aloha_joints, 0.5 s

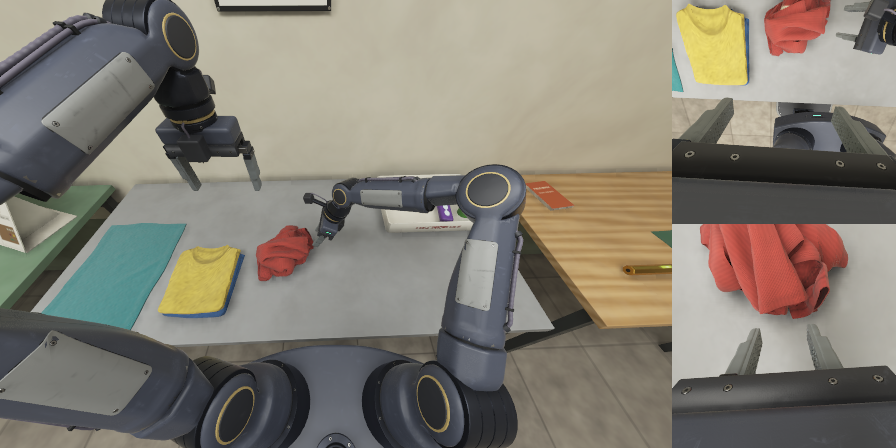R joints -1 53 34 88 -34 44 -39, 501 62 107, 4 42 -91, 100 -9 0, 50. L joints -15 7 7 75 -20 105 18, 390 215 426, 0 0 -100, 0 -100 0, 110. Torso joints 500. Base. Head 0 50. Camera 50 1 709, 64 0 -77, 0 -100 0
[-0.262, 0.125, 0.116, 1.305, -0.351, 1.831, 0.307, 1.00, -0.016, 0.933, 0.585, 1.544, -0.585, 0.770, -0.682, 0.45, 0.500, 0.000, 0.000, 0.000, 0.001, 0.872]

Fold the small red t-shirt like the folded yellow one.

[-0.262, 0.125, 0.116, 1.305, -0.351, 1.831, 0.307, 1.00, -0.086, 0.982, 0.530, 1.589, -0.624, 0.667, -0.600, 0.42, 0.500, 0.000, 0.000, 0.000, 0.002, 0.870]
